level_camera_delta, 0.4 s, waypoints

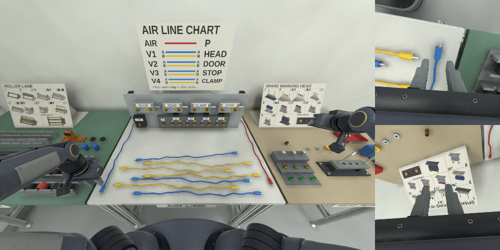R 545 356 393, 29 67 68, -92 0 39, 25. L -399 555 233, 0 100 0, -100 0 -8, 28. Base. Camera 625, 0 67 74, 100 0 0

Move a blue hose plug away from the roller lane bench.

R500500499 L500558497500504500500 B500500500
